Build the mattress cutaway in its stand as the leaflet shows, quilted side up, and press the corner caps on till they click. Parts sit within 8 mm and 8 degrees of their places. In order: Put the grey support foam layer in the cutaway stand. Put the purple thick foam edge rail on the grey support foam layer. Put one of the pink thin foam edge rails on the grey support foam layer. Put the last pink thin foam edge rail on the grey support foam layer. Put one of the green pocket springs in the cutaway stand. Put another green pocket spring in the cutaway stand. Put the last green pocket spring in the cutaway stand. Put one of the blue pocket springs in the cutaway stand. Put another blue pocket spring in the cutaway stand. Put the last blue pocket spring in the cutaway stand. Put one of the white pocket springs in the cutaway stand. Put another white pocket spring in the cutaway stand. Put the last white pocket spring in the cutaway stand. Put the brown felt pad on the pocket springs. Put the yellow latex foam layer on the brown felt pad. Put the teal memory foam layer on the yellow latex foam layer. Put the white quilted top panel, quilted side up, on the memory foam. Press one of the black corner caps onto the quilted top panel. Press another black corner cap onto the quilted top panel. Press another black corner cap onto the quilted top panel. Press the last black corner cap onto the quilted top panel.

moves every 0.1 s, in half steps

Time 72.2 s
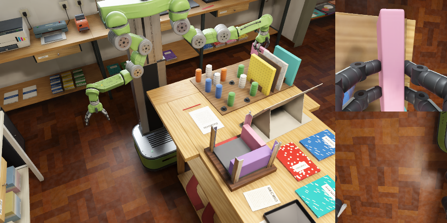C545 R360819554488599492591514539126t518426647i518574647m482574647r482426647e431750600 L662763670511597521589481541020t518518646i518482645m482482645r482519645e580716644

L487390475502500496500
L489392469501498494500
L488394462501498494500
L491398455502496492500
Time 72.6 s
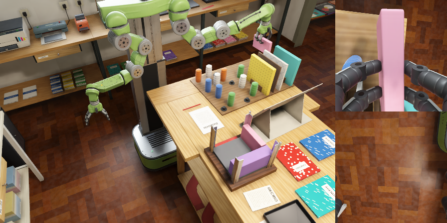C545 R360819554488599492591514539126t518426647i518574647m482574647r482426647e431750600 L660742663515596522588476542020t518518646i518482645m482483645r482519645e578708640

L493400447502496492500
L493406437502496492500
L487418424502498492500
L480434414500498493500
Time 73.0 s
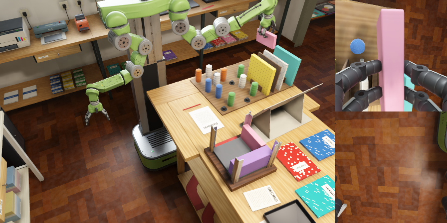C545 R360819554488599492591514539126t518426647i518574647m482574647r482426647e431750600 L658724649521595524585470543020t518518646i518482645m482483645r482519645e576699633

L472454405499498496500i500509497m500508497
L468468401501498497500
L463482397
L460490396e476498451
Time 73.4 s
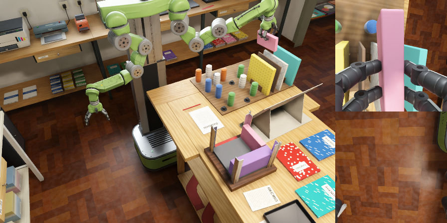C545 R360819554488599492591514539126t518426647i518574647m482574647r482426647e431750600 L652718628524594524584467544020t518518646i518482645m482483645r482519645e571696623

Re500502500 L460498396e482506452
L460504396499502503500e478502454
L459508397e475498456
L457514398499502503500e478504457
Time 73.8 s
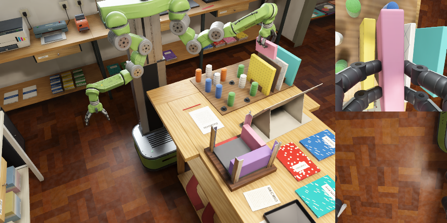C545 R360819554488599492591514539126t518426647i518574647m482574647r482426647e431749600 L645719607523594524584468543020t518518646i518482645m482483645r482519645e566696614

L459518397498502504500e481506458
L461522401498502504500e483504458
L461526401498504504500e483502458
L461530403498504504500e485508460
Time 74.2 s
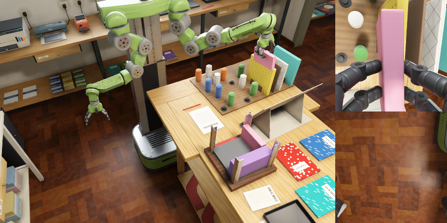C545 R360819554488599492591514539126t518426647i518574647m482574647r482426647e431750600 L637725585522595523586470542020t518518646i518482645m482483645r482519645e562698604

L461532403496504505500e489510456
L462534405497502507500e492506457
L460536406498502508500e496504455
L457536406497504509500e494506453
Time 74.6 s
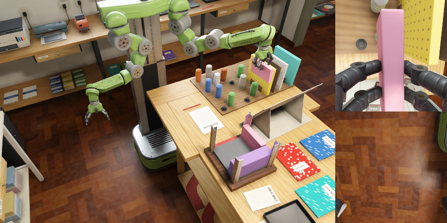C545 R360819554488599492591514539126t518426647i518574647m482574647r482426647e431749600 L629732565517596522588475540020t518518646i518482645m482483645r482519645e560699595

L457538406497504509500e496504452
L457536408498502511500e499500450
L457534413498502511500
L461530425498504508500e499502457
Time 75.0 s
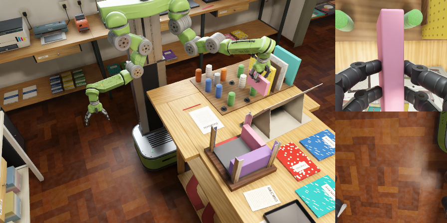C545 R360819554488599492591514539126t518426647i518574647m482574647r482426647e431750600 L621740546510597521590482539020t518518646i518482645m482483645r482519645e560699585

L470520445499502506500e499504467
L480512468498502504500e500502478
L491502487e502500492
L496500498498500501500e501500497
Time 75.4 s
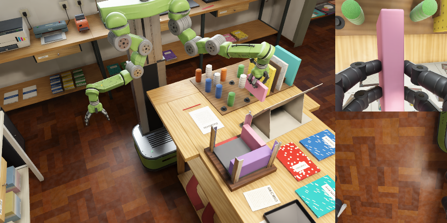C545 R360819553488599492591514539126t518426647i518574647m482574647r482426647e431750600 L618743540508598521591485538020t518518646i518482645m482483645r482519645e560699580

Le502502499
hold
hold
Li500508498r500491497
B501494500
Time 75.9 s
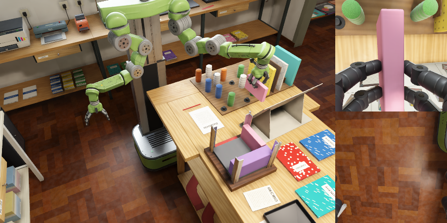C545 R360819554488599492591514539126t518426647i518574647m482574647r482426647e431750600 L618743540507598521591485538020t518518646i518482646m482483645r482518645e560699580

B502482500
B503468500
B504457500
B506448500
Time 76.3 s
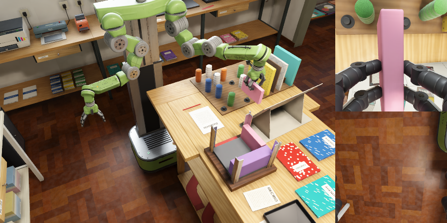C545 R351819549488599492591514539126t518426647i518574647m482574647r482426647e421750594 L609743535507598520591486538020t518517646i518482646m482483645r482518645e550699575

L489494498 B507441500
B507437500
B506437500
B506440500
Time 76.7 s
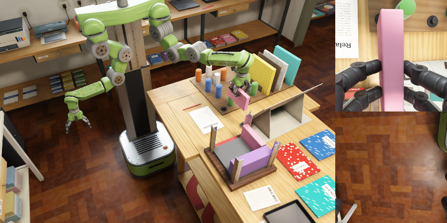C545 R328819535488599492591514539126t518426647i518574647m482574647r482426647e400750582 L586743522507598521591485538020t518517646i518482646m482483645r482518645e528699562

B505446500
B505455500
B504466500
B502478500
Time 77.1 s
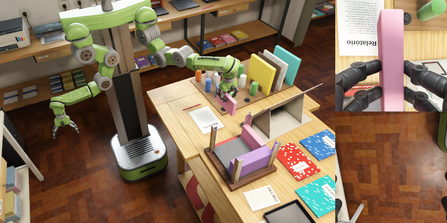C545 R310820526489599492591513539126t518426647i518574647m482574647r482426647e383750573 L568742512508598521591484538020t518517646i518482646m482483645r482518645e511699553

B502490500
B507497500
B517497500
B529493501
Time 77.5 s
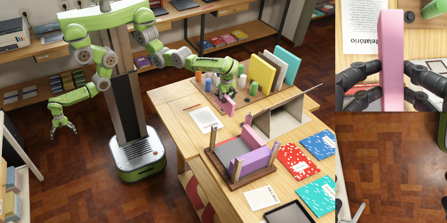C545 R310819523488599492591514539126t518426647i518574647m482574647r482426647e381750569 L568742510507598520591485538020t518517646i518482646m482483645r482518645e510700549

B539489500
B547486500
B552485500
B553485500
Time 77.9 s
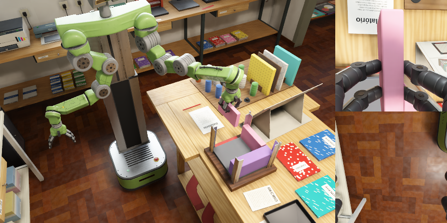C545 R312820503488599492591514539126t518426647i518574647m482574647r482426647e383750550 L570743490508598521591485538020t518517646i518482646m482483645r482518645e512699530

B550486500
B545488500
B538490500
B528493500
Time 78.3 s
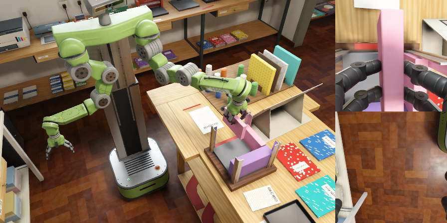C545 R315819484488599493591514539126t518426647i518574647m482574647r482426647e386750531 L573743470507598521591485538020t518517646i518482646m482483645r482518645e515699511

B516496500
hold
hold
hold
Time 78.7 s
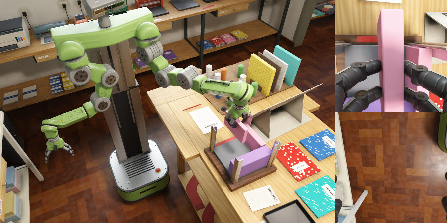C545 R315819480488599492591514539126t518426647i518574647m482574647r482426647e387750526 L573743466508598521591485538020t518517646i518482646m482483645r482518645e515699507

hold
hold
hold
hold
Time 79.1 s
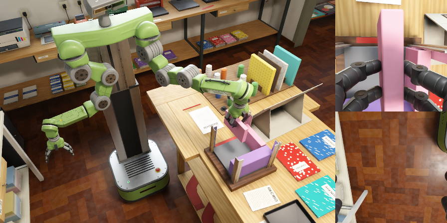C545 R315819480488599492591514539126t518426647i518574647m482574647r482426647e387750527 L573743466507598521591485538020t518517646i518482646m482483645r482518645e516699507

hold
Li500509497m500507498r500491496
hold
Re497490499
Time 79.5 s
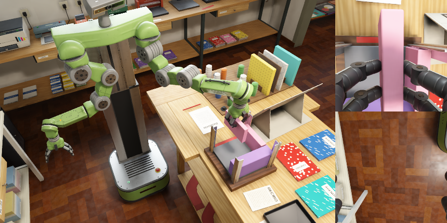C545 R315819480488599492591514539126t518426647i518574647m482574647r482426647e387750526 L573743467507598520591485538019t518517646i518482646m482482646r482518645e515699507

L495504496
L492512488
L483530478
L477540467499502498500
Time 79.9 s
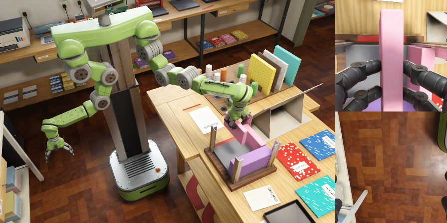C545 R315819480488599492591514539126t518426647i518574647m482574647r482426647e387749526 L573745465507598521591485538019t518517645i518482646m482482646r482518644e515701505

L470554460
L466562453497502499500
L468562457
L474556465499502498500
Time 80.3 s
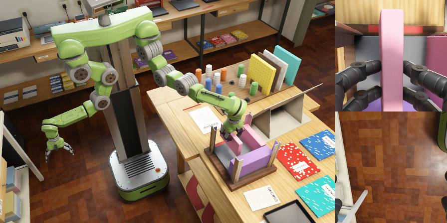C545 R315819480488599492591514539126t518426647i518574647m482574647r482426647e387749526 L566758455508598520592485537019t518517645i518482646m482482646r482518644e512708501

L484542480
L492528491i500510496m500509497
L497512499497500499500
hold
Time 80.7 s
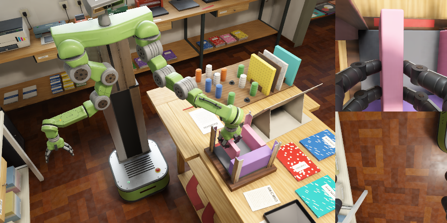C545 R315819480488599492591514539126t518426647i518574647m482574647r482426647e387749526 L564765452509598520592485537019t518517645i518482646m482482646r482518644e511712500

hold
hold
L498506497
L495514493
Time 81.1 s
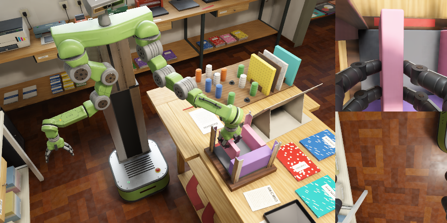C545 R315819480488599492591514539126t518426647i518574647m482574647r482426647e387749526 L564765451509598519592485537019t518517645i518482646m482482646r482518644e511712500

L491522487499502503500
L489524483
L484518484
L478508489500500500500
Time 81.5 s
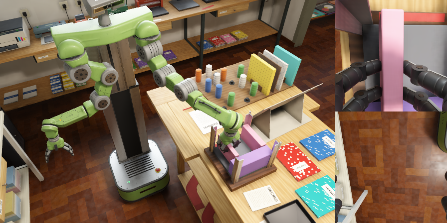C545 R315819480488599492591514539126t518426647i518574647m482574647r482426647e387749526 L562770448507598519592486536019t518517645i518482646m482482646r482518644e511713497

L473502489t500495499r500493498
L473500492
L479502495
L486504497
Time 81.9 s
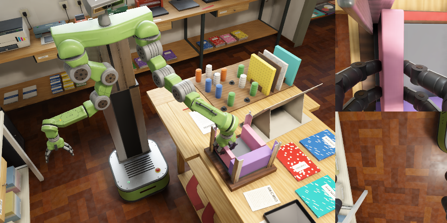C545 R315819480488599492591514539126t518426647i518574647m482574647r482426647e387749526 L558771446507598519592486536019t518517646i518482646m482483645r482518645e508714497

hold
hold
hold
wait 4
L498500504t500497499i500505499m500504499r500496499
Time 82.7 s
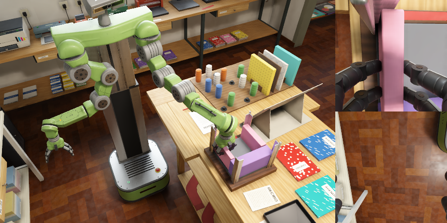C545 R315819480488599492591514539126t518426647i518574647m482574647r482426647e387749526 L557772446507598519592486536019t518517646i518482646m482483645r482518645e508714497

Lt500501500i500501500m500501500r500499500
Li500499500m500499500r500501500
Lt500501500i500499500m500498500r500502500
Lt500502500i500498500m500498500r500502500
Lt500502500i500498500m500498500r500502500
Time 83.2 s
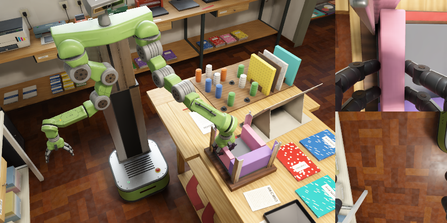C545 R315819480488599492591514539126t518426647i518574647m482574647r482426647e387749526 L557772446507598519592486536026t518521646i518479646m482479646r482521645e508714497

Lt500510500i500491500m500491500r500509501
Lt500515500i500485500m500486500r500515501
Lt500515500i500484500m500484500r500517501
Lr500510500
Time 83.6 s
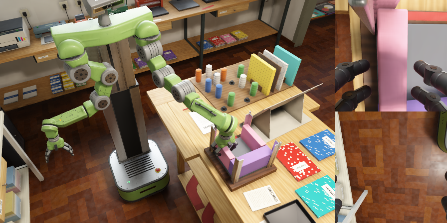C545 R315819480488599492591514539126t518426647i518574647m482574647r482426647e387749526 L557772446507598519592486536056t518536646i518464646m482465646r482537647e508714497

hold
Lt500502500r500501500
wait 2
L499490503
L499478503
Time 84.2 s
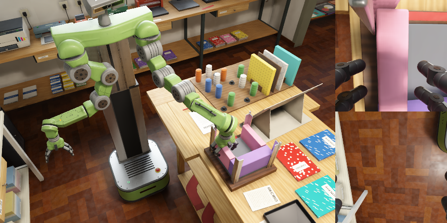C545 R315819480488599492591514539126t518426647i518574647m482574647r482426647e387749526 L557771446507598519592486536062t518539646i518461646m482462646r482539646e508714497

L499462503500498500500
L502444506498494501500
L514434517496488501500
L532434539496480501500
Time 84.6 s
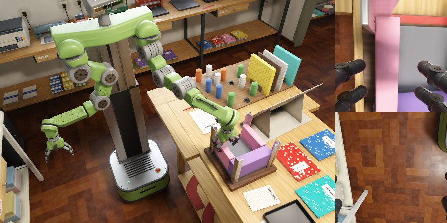C545 R315819480488599492591514539126t518426647i518574647m482574647r482426647e387749526 L558761447506598518591487540062t518539646i518461646m482462646r482539646e509708498

L545444562496474501500e524474535
L551452581496472501500e529486546
Re500498500 L546464595496474501500e520492557
L537472603496476501500e511502563
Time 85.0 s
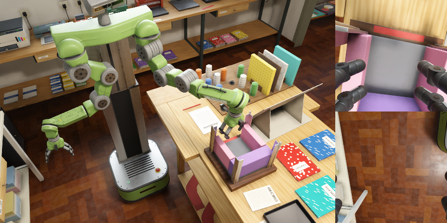C545 R315819480488599492591514539126t518426647i518574647m482574647r482426647e387748526 L568751462503599515582489557062t518539646i518461646m482462646r482539646e513704507

Re500504500 L526482608496478501500e504514565
L520490610497478502500
L520498610498480501500
L522504611498482501500
